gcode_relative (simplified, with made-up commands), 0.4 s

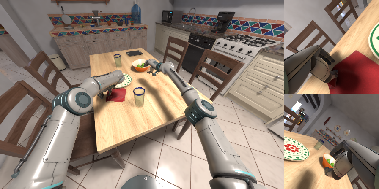R 851 -68 157, 52 35 -78, 65 42 63, 45, tips 15 18 122, 21 77 123, 4 77 123, -13 78 119, -28 80 107. L 679 264 27, 0 12 -99, 1 -99 -12, 27, tips 15 -27 122, 21 -68 123, 4 -68 123, -12 -68 120, -28 -71 108. Camera 133 -3 544, 73 -3 -69, -4 -100 0

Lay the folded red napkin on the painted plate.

T1 G91 G1 X0.0 Y0.0 Z0.0 A0.0 B0.0 C0.0 S44.5
T2 G91 G1 X-20.6 Y20.2 Z0.2 A0.4 B0.1 C0.0 S43.7
T2 M100 (thumb) -0.1 5.8 0.0
T2 M100 (index) 0.0 -4.4 0.3
T2 M100 (middle) 0.0 -4.7 0.2
T2 M100 (ring) 0.2 -4.6 0.1
T2 M100 (little) -0.2 -5.6 -0.4
